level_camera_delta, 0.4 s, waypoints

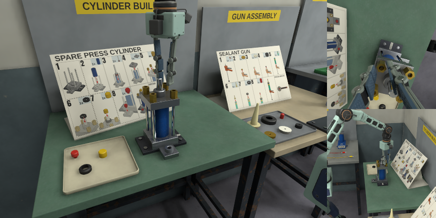R 3 188 615, -1 100 0, 80 0 -59, 25. Base. Camera 400, 0 44 90, 100 1 0

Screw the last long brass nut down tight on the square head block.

R500509500500491500500 B500500500
